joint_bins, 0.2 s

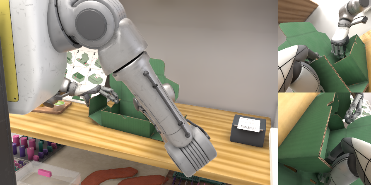R joints 4 37 -23 111 21 -47 -34, 604 -315 27, 53 -31 -79, 53 85 2, 0, tips 18 44 132, 25 57 135, 6 54 135, -11 53 129. L joints 55 30 -90 71 17 25 43, 631 -85 53, 10 -60 -79, -14 78 -61, 104, tips 9 10 133, 25 -112 135, 7 -113 135, -11 -113 131. Torso joints 830. Base. Camera -566 -444 540, 93 16 -31, 18 -98 3

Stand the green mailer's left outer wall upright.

128 128 128 128 128 128 128 0 128 128 128 128 128 128 128 128 128 128 128 128 127 128 132 131 128 129 126 255 128 128 128 128 128 128 128 128 128 128 128 128 128 128 128 128
